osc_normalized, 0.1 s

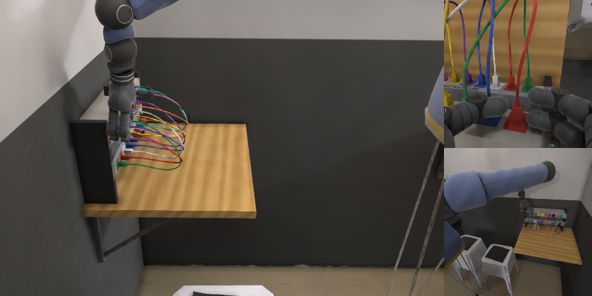R 876 -422 1069, 12 -24 -96, 7 97 -24, 23, tips 0 -23 159, 15 21 160, -15 22 160. Base. Camera 593 594 1557, 0 -88 -47, -100 -1 1

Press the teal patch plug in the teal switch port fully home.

[-0.027, -0.039, 0.079, 0.011, -0.024, 0.008, 0.70, 0.000, 0.000, 0.000, 0.000, 0.000, 0.000, 0.000, 0.000, 0.000, 0.000, 0.000, 0.000]
